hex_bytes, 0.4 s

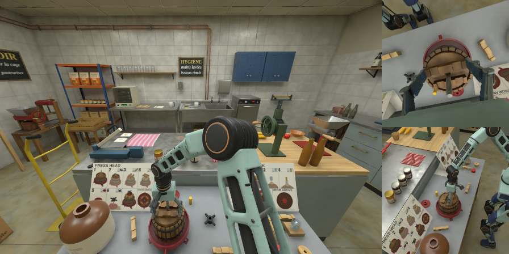R -119 633 426, 0 100 -1, -100 0 0, 111. Base. Camera 817, 0 37 93, 100 0 0

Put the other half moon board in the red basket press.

7FC80186E800800800494800800800
